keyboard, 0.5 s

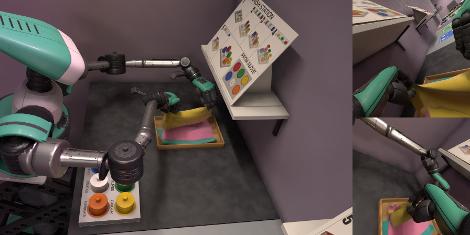R 35 790 999, 12 97 22, 46 -25 85, 0, tips 16 43 122, 21 58 125, 4 57 124, -12 54 122, -28 55 109. L 218 787 1047, 31 89 -32, -59 45 67, 0, tips 16 -42 122, 22 -57 126, 5 -57 124, -13 -51 122, -28 -53 109. Base. Camera 1694, 6 64 77, 100 -10 0

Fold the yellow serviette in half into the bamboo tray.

R> a20 r30 w30 L> a21 r29 w21 e1
